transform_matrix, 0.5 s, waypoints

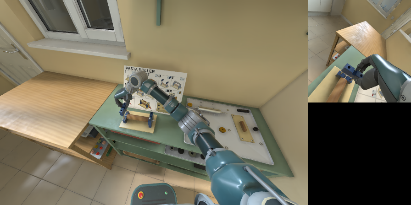R 546 154 136, -2 3 -100, 21 98 3, 13, tips 15 32 124, 23 60 125, 6 60 125, -10 43 56, -22 42 51. Base. Head -3 48. Camera 133 -6 620, 66 -4 -75, -6 -100 0
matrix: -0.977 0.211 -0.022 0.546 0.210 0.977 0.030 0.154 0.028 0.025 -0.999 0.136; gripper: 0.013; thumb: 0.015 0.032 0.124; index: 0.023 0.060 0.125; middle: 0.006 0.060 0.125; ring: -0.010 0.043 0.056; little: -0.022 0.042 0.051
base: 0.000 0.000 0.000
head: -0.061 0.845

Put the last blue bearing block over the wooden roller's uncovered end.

matrix: -0.977 0.210 -0.022 0.546 0.209 0.977 0.029 0.153 0.028 0.024 -0.999 0.123; gripper: 0.000; thumb: 0.016 0.048 0.118; index: 0.023 0.053 0.122; middle: 0.005 0.052 0.121; ring: -0.010 0.042 0.056; little: -0.021 0.042 0.051
